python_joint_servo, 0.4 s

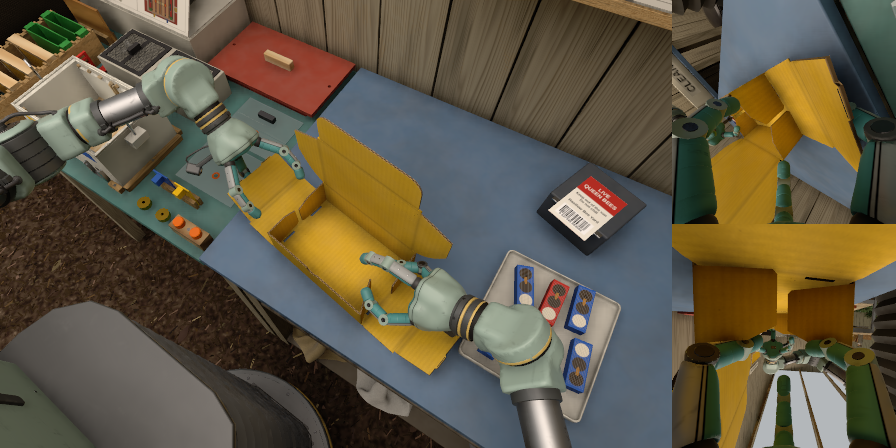R joints 49 51 -62 92 -67 63 21, 483 -125 884, 2 92 -39, -89 20 42, 58, tips 0 -35 145, 24 23 144, -38 21 146. L joints 55 40 -55 83 -104 92 86, 517 135 864, -10 -71 -70, 9 70 -71, 109, tips 0 63 147, 54 -31 147, -54 -32 147. Torso joints 344. Base. Camera 265 -237 1524, 35 31 -88, 58 -81 -5
right.servo_j([0.849, 0.887, -1.080, 1.611, -1.174, 1.100, 0.373])
right.gripper.move(0.058)
right.move_thumb(0.000, -0.035, 0.145)
right.move_index(0.024, 0.023, 0.144)
right.move_middle(-0.038, 0.021, 0.146)
left.servo_j([0.959, 0.696, -0.956, 1.451, -1.809, 1.605, 1.500])
left.gripper.move(0.109)
left.move_thumb(0.000, 0.063, 0.147)
left.move_index(0.054, -0.031, 0.147)
left.move_middle(-0.054, -0.032, 0.147)
torso.move(0.344)
base.move(0.000, 0.000, 0.000)

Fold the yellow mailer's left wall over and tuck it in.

right.servo_j([0.856, 0.842, -1.099, 1.534, -1.174, 1.173, 0.295])
right.gripper.move(0.072)
right.move_thumb(0.000, -0.044, 0.146)
right.move_index(0.038, 0.022, 0.146)
right.move_middle(-0.037, 0.021, 0.146)
left.servo_j([0.961, 0.694, -0.957, 1.445, -1.809, 1.606, 1.497])
left.gripper.move(0.110)
left.move_index(0.054, -0.032, 0.147)
